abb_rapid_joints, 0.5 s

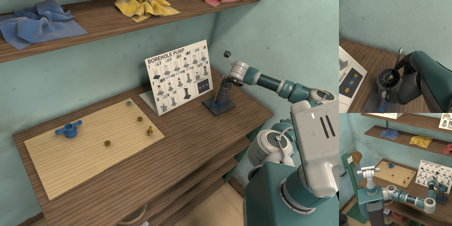R joints 89 133 -93 109 -135 82 -54, 118 -723 178, 30 -32 -90, -73 -69 0, 40, tips 15 9 124, 15 84 125, 6 44 74, -10 40 66, -22 39 60. Torso joints 768. Base. Camera 340 260 886, 4 -69 -72, -98 -18 12
MoveAbsJ [88.7,132.8,-93.1,109.2,-135.1,82.2,-53.6], vmax, fine, tool0;
g_MoveTo 39.8;
Set_thumb [14.9,9.0,124.4];
Set_index [14.5,83.7,125.1];
Set_middle [6.2,43.8,74.1];
Set_ring [-9.9,40.0,66.1];
Set_little [-21.5,39.3,59.7];
Set_torso [767.8];
Set_base [0.0,0.0,0.0];

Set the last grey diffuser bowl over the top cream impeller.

g_MoveTo 30.7;
Set_thumb [15.0,15.5,124.4];
Set_index [15.5,77.8,125.2];
Set_middle [6.2,43.7,73.8];
Set_ring [-9.9,40.0,66.2];
Set_little [-21.3,39.3,59.7];
Set_base [0.0,-0.1,0.0];
